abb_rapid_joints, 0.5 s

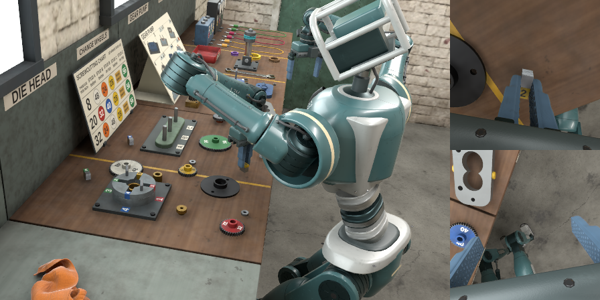R joints 139 67 -127 93 -72 98 -137, 431 -417 180, 0 0 -100, -36 -93 0, 110. L joints 117 22 -115 126 -76 65 -93, 308 55 40, 0 1 -100, -15 -99 -1, 12. Torso joints 328. Base. Camera -447 1123 760, 54 -70 -47, -75 -65 9
T_ROB_R: MoveAbsJ [139.3,66.9,-127.3,93.0,-71.7,98.3,-137.2], vmax, fine, tool0;
T_ROB_R: g_MoveTo 110.0;
T_ROB_L: MoveAbsJ [117.5,22.0,-114.6,126.4,-76.2,65.2,-92.8], vmax, fine, tool0;
T_ROB_L: g_MoveTo 12.3;
Set_torso [327.8];
Set_base [0.0,0.0,0.0];

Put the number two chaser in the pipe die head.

T_ROB_L: MoveAbsJ [129.4,33.2,-113.5,125.5,-63.1,73.2,-75.3], vmax, fine, tool0;
T_ROB_L: g_MoveTo 0.0;
Set_base [-0.1,-0.1,0.0];
